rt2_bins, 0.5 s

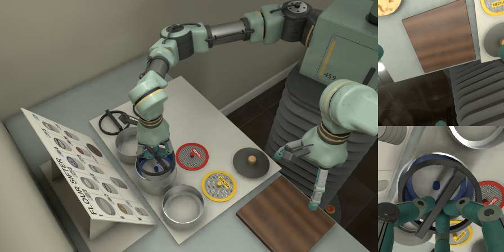R 570 -338 1008, -1 0 -100, -97 24 1, 10, tips 0 -16 146, 8 7 143, -8 7 143. L 450 53 1140, 0 0 -100, 0 -100 0, 142, tips 0 82 147, 71 -41 147, -71 -41 147. Base. Camera 942 74 1795, -50 -39 -77, -62 78 1

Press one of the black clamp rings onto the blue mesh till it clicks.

0 128 128 128 128 128 128 255 128 128 128 128 128 128 128 128 128 128 128 128 128 128 128 0 128 128 128 128 128 128 128 128 128 128 128 128
